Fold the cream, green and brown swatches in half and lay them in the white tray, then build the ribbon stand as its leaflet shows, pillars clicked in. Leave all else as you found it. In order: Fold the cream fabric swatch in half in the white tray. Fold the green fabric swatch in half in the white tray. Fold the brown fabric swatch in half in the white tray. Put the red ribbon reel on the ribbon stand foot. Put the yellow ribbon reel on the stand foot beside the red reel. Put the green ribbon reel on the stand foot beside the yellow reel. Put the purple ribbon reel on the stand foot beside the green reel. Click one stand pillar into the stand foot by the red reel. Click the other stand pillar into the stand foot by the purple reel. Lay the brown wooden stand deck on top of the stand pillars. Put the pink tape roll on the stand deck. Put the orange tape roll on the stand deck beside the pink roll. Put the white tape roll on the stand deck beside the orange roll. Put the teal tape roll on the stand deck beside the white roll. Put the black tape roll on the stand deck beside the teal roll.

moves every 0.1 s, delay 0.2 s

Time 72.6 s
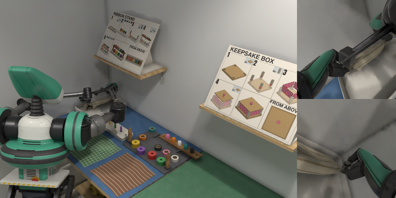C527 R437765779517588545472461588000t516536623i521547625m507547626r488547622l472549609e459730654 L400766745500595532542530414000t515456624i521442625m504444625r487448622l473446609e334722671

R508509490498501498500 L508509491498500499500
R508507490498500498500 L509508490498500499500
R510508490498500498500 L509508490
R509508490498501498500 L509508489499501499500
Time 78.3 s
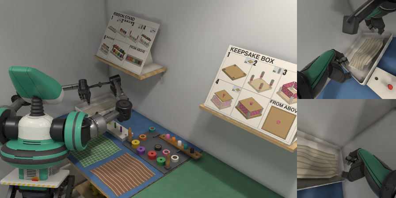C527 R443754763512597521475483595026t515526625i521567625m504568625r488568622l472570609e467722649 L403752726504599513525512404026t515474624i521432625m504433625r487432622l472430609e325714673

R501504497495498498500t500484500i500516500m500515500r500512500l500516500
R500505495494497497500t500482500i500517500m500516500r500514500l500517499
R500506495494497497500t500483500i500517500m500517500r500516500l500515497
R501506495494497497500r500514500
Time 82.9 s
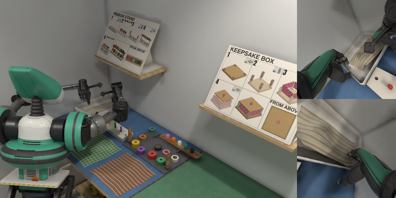C527 R449777754525597496462514591080t515499625i521595625m504594626r488595622l473593608e463727652 L403752726504599513525512404026t515474624i521432625m504433625r487432622l472430609e325714673

Ri500498500
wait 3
R500495500
R500489500
R500481500
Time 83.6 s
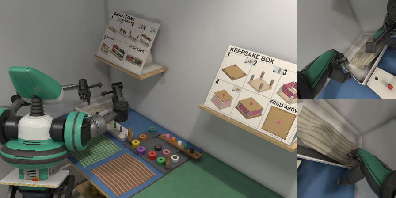C527 R449777754525597495462514591080t515499625i521594626m504594626r488595622l473594608e463727652 L403752726504599513525512404026t515474624i521432625m504433625r487432622l472430609e325714673

R499476499i500501500
R496474495
R493476491
R492478488
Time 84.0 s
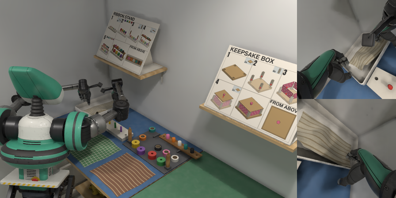C527 R448768753525597495462514591080t515499625i521594626m504594626r488595622l473594608e463724652 L403752726504599513525512404026t515474624i521432625m504433625r487432622l472430609e325714673

R492478488
R493482490
R495486493
R497492496
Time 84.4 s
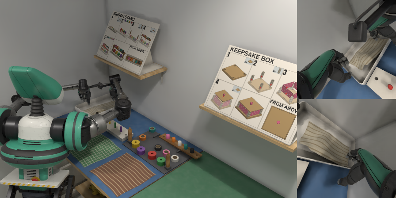C527 R445760749525597496462514591080t515499625i521594626m504594626r488595622l473594608e467721649 L403752726504599513525512404026t515474624i521432625m504433625r487432622l472430609e325714673

R499497499
hold
hold
hold
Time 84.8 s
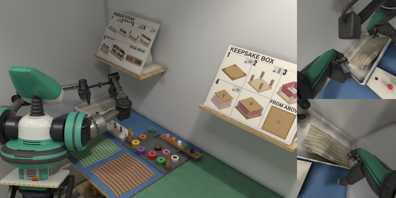C527 R445758748525597495462514591080t515499625i521594626m504594626r488595622l473594608e467720649 L403752726504599513525512404026t515474624i521432625m504433625r487432622l472430609e325714673

hold
L498503504499501500500t500501500i500499500m500499500r500499500l500499500
L497506509498502501500
L495510516497503501500
L494512520497503501500
L493514522497504501500
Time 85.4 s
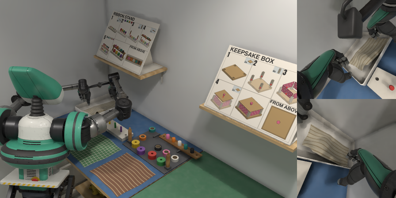C527 R445758748525597495462514591080t515499625i521594626m504594626r488595622l473594608e467720649 L403754728503599512523510403028t515475624i521432625m504432625r487431622l472430609e325716673

L493515522496504501500
L493514522496504501500
L493514522497504502500
L493514522497504502500
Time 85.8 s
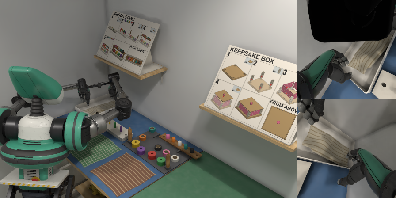C527 R445758748525597495462514591080t515499625i521594626m504594626r488595622l473594608e467720649 L400760737502600506518505402028t515475624i521431625m504432625r487431622l472430609e325719674

L493515521497504501500
L494517517498503500500
L496521513499502500500
L498524508e505508499
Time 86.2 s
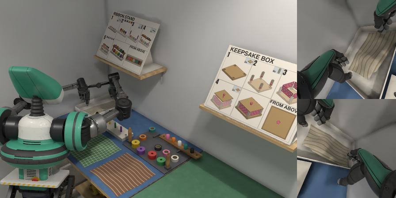C527 R445758748525597495462514591080t515499625i521594626m504594626r488595622l473594608e467720649 L397766745500600501512501401028t515475624i521431625m504432625r487431622l472430609e328722673

L499525506
L499520504
L499515502
L499508501
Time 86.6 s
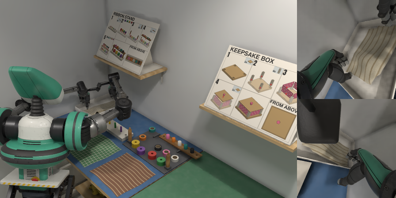C527 R445758748525597495462514591080t515499625i521594626m504594626r488595622l473594608e467720649 L396775749500600500511500401028t515475624i521431625m504432625r487431622l472430609e330725672

hold
L500499500
hold
hold
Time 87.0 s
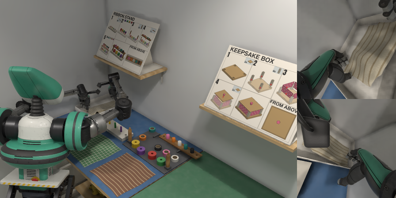C527 R445758748525597495462514591080t515499625i521594626m504594626r488595622l473594608e467720649 L396778749500600500511500401028t515475624i521431625m504432625r487431622l472430609e330726672

hold
L502502500
L504504500
L503507499
L501507500
L500505500
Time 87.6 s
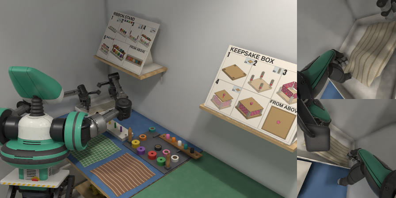C527 R445758748525597495462514591080t515499625i521594626m504594626r488595622l473594608e467720649 L397780749500600500511500401028t515475624i521431625m504432625r487431622l472430609e332727671

hold
hold
hold
hold
Lt500495500i500504500m500504500r500505500l500505500
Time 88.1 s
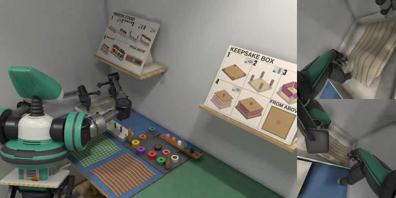C527 R445758748525597495462514591080t515499625i521594626m504594626r488595622l473594608e467720649 L397780749500600500511500401028t515475624i521432625m504432625r487431622l472430609e332728671

hold
Li500505500m500504500r500505500l500505500
Lt500496500i500505500m500504500r500505500l500506500
Lm500504500r500505500l500506500
Lt500496500i500505500m500504500r500505500l500506500
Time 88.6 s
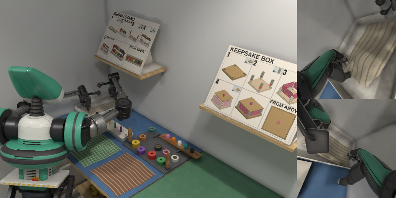C527 R445758748525597495462514591080t515499625i521594626m504594626r488595622l473594608e467720649 L397780749500600501511500401020t515471624i521436625m504436625r487437622l472435609e332728671

Lt501496500i500505500m500504500r500505500l500506500
Lt501496500i500505500m500504500r500505500l500506500
Lt500496500i500505500m500504500r500505500l501506500
Lt500496500i500505500m500504500r500505500l501506500
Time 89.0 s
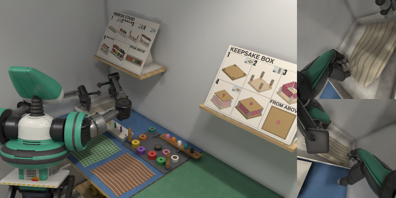C527 R445758748525597495462514591080t515499625i521594626m504594626r488595622l473594608e467720649 L397780749500600501511501401010t515467624i521442625m504441625r487443622l472443610e332728671

Lt500496500i500505500m500504500r500505500l500506500
Lt500496500i500505500m500504500r500506500
Lt500496500i500505499m500504500
Lt500495500i500506499m500505500
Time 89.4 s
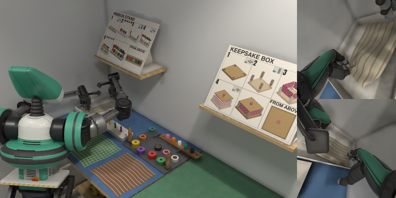C527 R445758748525597495462514591080t515499625i521594626m504594626r488595622l473594608e467720649 L397780749500600501511501401001t515462624i521447626m504446625r487449622l472450610e332728671

Lt500494500m500505500
Lt500498499i500502499m500503500
Lt502485495i499509497m500503498
Lt503472488i498516494m501506496
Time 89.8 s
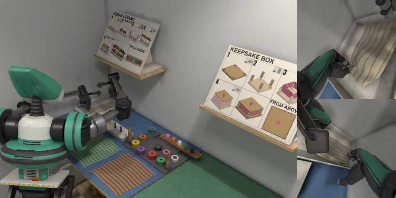C527 R445758748525597495462514591080t515499625i521594626m504594626r488595622l473594608e467720649 L397780749500600501511501401000t515461626i522449626m504450626r487453622l472451610e332727671

Lt505463482i497521491m501509495
hold
Lt505471484
hold
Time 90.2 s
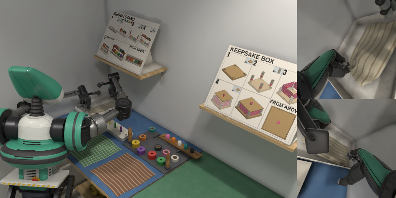C527 R445758748525597495462514591080t515499625i521594626m504594626r488595622l473594608e467720649 L397781749500600501511500401000t514454623i521452625m505451625r487453622l472451610e332728671

hold
hold
L499500500
L499496500
L500490500
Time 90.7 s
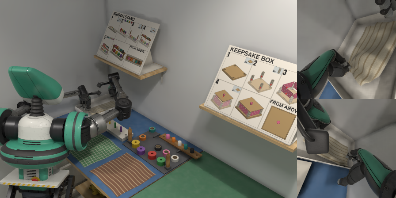C527 R445758748525597495462514591080t515499625i521594626m504594626r488595622l473594608e467720649 L397780749500600501511501401000t514454623i522452625m505451625r487453622l472451610e332728671

L500485499
L498483497501499499500
L495484496503498497500
L494485495504498495500
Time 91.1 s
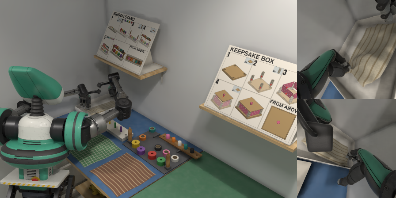C527 R445758748525597495462514591080t515499625i521594626m504594626r488595622l473594608e467720649 L397776749500600500511500401000t514454623i522452625m505451625r487453622l472451610e331725672

L493485494504497495500e475493505
L493485493505497495500
L493486493505497494500
L494489494504497495500
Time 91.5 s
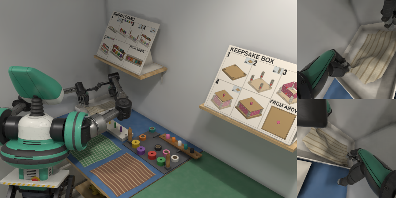C527 R445758748525597495462514591080t515499625i521594626m504594626r488595622l473594608e467720649 L395770747506600506515505401000t514454623i522452625m505451625r487453622l472452610e321723674

L496492495502498497500
L498495497501499498500
hold
L500499500500500500500
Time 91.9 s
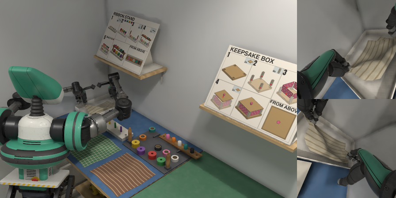C527 R445758748525597495462514591080t515499625i521594626m504594626r488595622l473594608e467720649 L393766745512599512518510402000t514454623i522452625m505451625r487453622l472452610e315723675

hold
hold
hold
R501499499 L501500500
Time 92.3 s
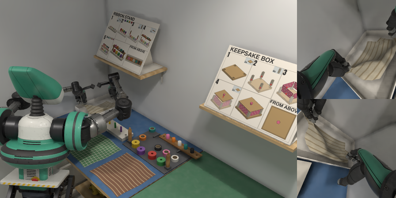C527 R445758748525597495462514591080t515499625i521594626m504594626r488595622l473594608e467720649 L393766745512598512519510402000t514454623i522452625m505451625r487453622l472452610e315723675

R504499497 L503500499500501500500 B501499503
R508500494500501500500e507497494 L507500497500502500500 B501499507
R511500492500502500500 L511500496500502500500 B502498511
R515500490500503500500 L515500494500503500500 B502498514
R518498487500504500500 L518499493500504500500 B503497518
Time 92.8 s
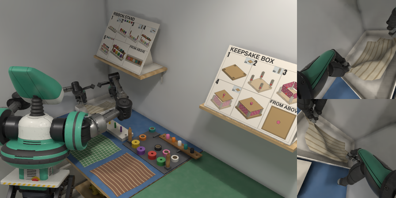C527 R445759748525597495462514591080t515499625i521594626m504594626r488595622l473594608e468720649 L393766745512599512518510402000t514454623i522452625m505451625r487453622l472452610e316723675

R521500485500504500500 L520500492500504500500 B503497520
R522499484500504500500 L522499492500504500500 B503496522
R523500483500505500500 L523500491500504500500 B503496523
R523499483500505500500 L523500491500505500500e514497498 B503496523
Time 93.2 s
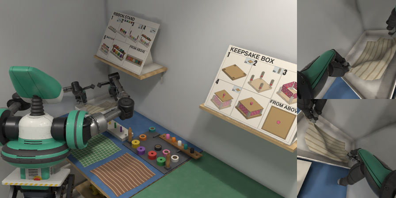C527 R445758748525597496462514591080t515499625i521594626m504594626r488595622l473594608e472720650 L393766745512599512518510402000t514454623i522452625m505451625r487453622l472452610e317723673

R522499484500504500500 L522500492500505500500 B504497522
R521500485499504500500 L520499493500504500500 B503497521
R518500487499504500500 L518499493501503499500 B503497519
R515499489500503500500 L515500494501503499500 B502497516
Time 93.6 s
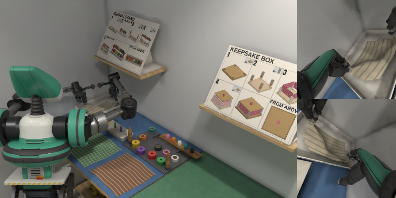C527 R445758748525597496461513591080t515499625i521594626m504594626r488595622l473594608e475720651 L393766745512599512518509402000t514454623i522452625m505451625r487453622l472452610e318722670

R512498491500502500500 L512499495 B502498512
R508500494 L507500497500502500500 B501499508
R504499497500501500500 L503499498
hold
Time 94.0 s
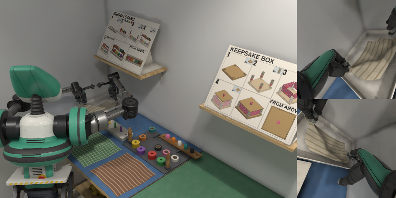C527 R444758748525597496461514591080t515499625i521594626m504594626r488595622l473594608e476721652 L393766745513598512519510402000t514454623i522452625m505451625r487453622l472452610e318723669

hold
hold
hold
R498500503500500501500i500499500m500499500r500499500l500498501
R495501507500501502500t500505500i500494500m500493500r500494500l500492502
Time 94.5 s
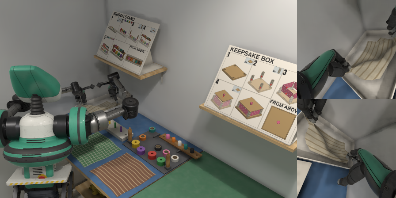C527 R444758748524597496462514591080t515499625i521594626m504594626r488595622l473594608e476721652 L393766745513598512518510402000t514454623i522452625m505451625r487453622l472452610e318723669

R492502512501502503500t500510500i500489500m500488500r500489500l500488501
R491502515501502504500t500510500i500489500m500488500r500489500l500488500
R490502517501502504500t500510500i500489500m500488500r500489500l500490500
R489502517501503505500t500509500i500489500m500488500r500488500l500488500
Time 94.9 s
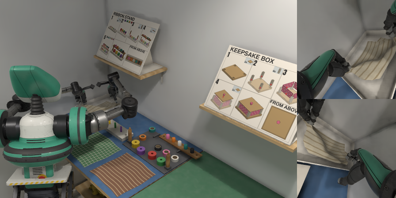C527 R442759752521598496463512592065t515506625i521586626m504586626r488587622l473583609e474721655 L393766745513598512518510402000t514454623i522452625m505451625r487453622l472452610e318723669

R489503517501503505500t500509500i500488500m500488500r500488500l500489500
R489503517501502504500t500509500i500487500m500489500r500487500l500496500
R489502517501502504500t500510500i500494500m500494500r500494500l500497500
R489502517502503504500t500501499m500499499r500495500
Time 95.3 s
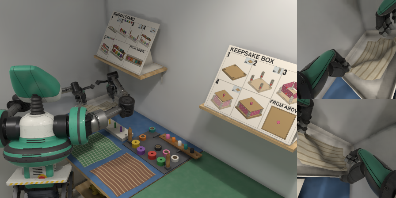C527 R438760759515599496465509593040t515517625i521572626m504571626r488572622l473569609e468722660 L393766745513598512518510402000t514454623i522452625m505451625r487453622l472452610e318723669

R490502517502503505500t501510498i500493499m500496499
R490502517501502505500t500503500i500498500m500498500
R490502517501502504500t500504500
R489503517501502504500t500501500i500500499
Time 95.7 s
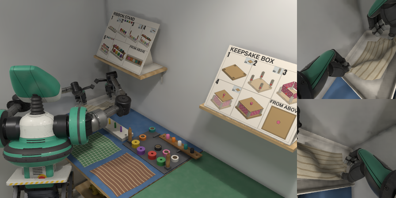C527 R433761766508600497468505595025t515525624i521564625m504566625r488566622l472568609e462723665 L393766745513598512518510402000t514454623i522452625m505451625r487453622l472452610e318723669

R489503517501503504500t500502500i500501500
R490504516501503504500
R493509512501502503500
R496514509
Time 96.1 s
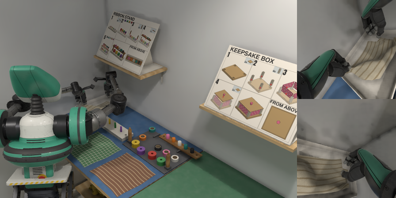C527 R428762773502600498471503596022t516528624i521564625m504565625r488566622l472568609e455724670 L393766745513598512518510402000t514454623i522452625m505451625r487453622l472452610e318723669

R498518506
R498519506
R498520505
R498519505e493504503
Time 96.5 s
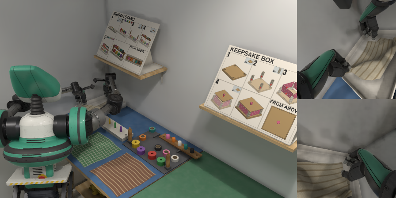C527 R427768776500600498472502596022t516529624i521565626m504565625r488566622l472568609e451727672 L393766745513598512518510402000t514454623i522452625m505451625r487453622l472452610e318723669

R499516504
R499511503
R499506501
hold
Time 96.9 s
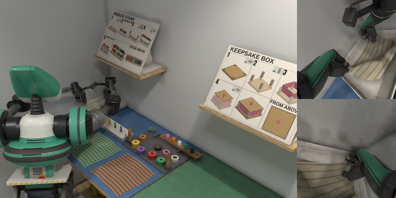C527 R426775779500600498472502596022t516529624i521565626m504565625r488566622l472568609e448728673 L393766745513598512518510402000t514454623i522452625m505451625r487453622l472452610e318723669

R500499500
hold
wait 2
R500503500
R501506500
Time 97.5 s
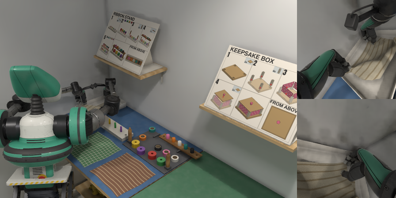C527 R426777779500600498472502596022t516529624i521565626m504565625r488566622l472568609e448729674 L393766745513598512518510402000t514454623i522452625m505451625r487453622l472452610e318723669

R501508500
R500507500
R500505499
hold
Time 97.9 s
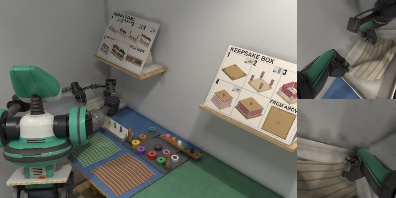C527 R426779779500600499472501596022t515528624i521565626m504565625r488566622l472568609e447730674 L393766745513598512518510402000t514454623i522452625m505451625r487453622l472452610e318723669

hold
Rm499501500
Rt500499501
Rt500504500i500494500m500495500r500494500l500495500
hold
Rt500505500i500494500r500494499l500495500
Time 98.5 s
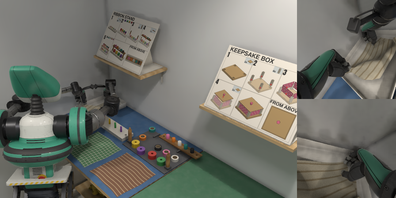C527 R426779779500600499472501596021t515529624i521565626m504565625r488565622l472568609e447730674 L393766745513598512518510402000t514454623i522452625m505451625r487453622l472452610e318723669

Ri500494500m500495500r500494499l500495500
Rt500504500i500494500m500495500r500494500l500495500
Rt500505500i500494500m500495500l500495500
Rt500505500i500493499m500495500r500495500l500495500
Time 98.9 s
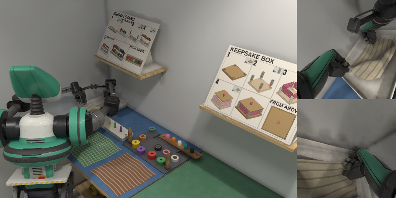C527 R426779779500600499472501596010t515533624i521557626m504559625r488557621l472561609e448730674 L393766745513598512518510402000t514454623i522452625m505451625r487453622l472452610e318723669

Rt500505500i500493499m500495500r500495500l500495500
Rt500506500i500494499m500495500r500495500l500494500
Rt500501500m500494500r500495500l501494500
Rt500503499i500498499m500498499
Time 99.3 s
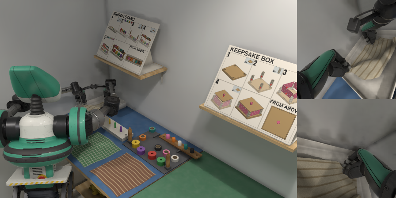C527 R426779779500600499472501596001t515536625i521551626m504553626r488551622l472554609e448730674 L393766745513598513518510402000t514454623i522452625m505451625r487453622l472452610e318723669

Rt501517494i499490496m500495497
Rt503529488i498484493m501493495
Rt504537482i497480490m501490494
hold
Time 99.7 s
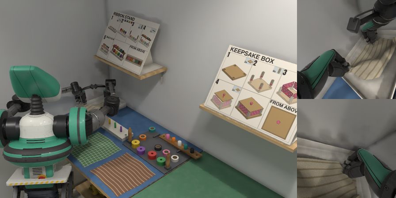C527 R426779779500600499472501596000t515537625i522550625m504551626r488547622l473549609e448730674 L393766745513598512518510402000t514454623i522452625m505451625r487453622l472452610e318723669

hold
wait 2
R500502500
R500498500
R500493500
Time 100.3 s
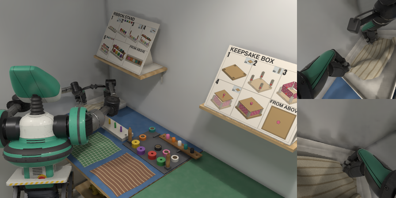C527 R426779779500600499472501596000t515540624i521550625m504550625r488547622l473549609e448730674 L393766745513598512518510402000t514454623i522452625m505451625r487453622l472452610e318723669

R500487500501500500500
R501483500503501499500
R502483500506501499500
R504485500509502498500
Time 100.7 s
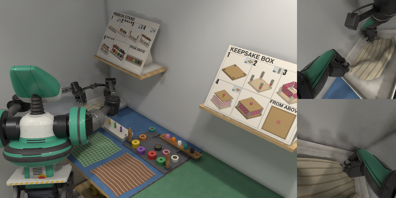C527 R426775779501600500472500596000t515540624i521550625m504550625r488547622l473549609e449728673 L393766745513598512518510402000t514454623i522452625m505451625r487453622l472452610e318723669

R504486499511503498500
R504485499512503498500
R504486499512503498500
R504489500510502498500
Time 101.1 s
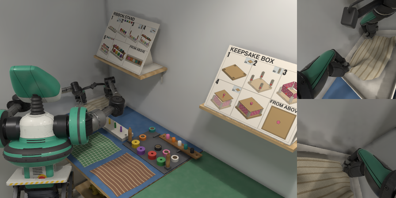C527 R428769780504599514476487596000t515540624i521550625m504550625r488547622l473549609e458728668 L393766745513598512518510402000t514454623i522452625m505451625r487453622l472452610e318723669

R503492500507502498500e510496493
R501495500504501499500
hold
hold
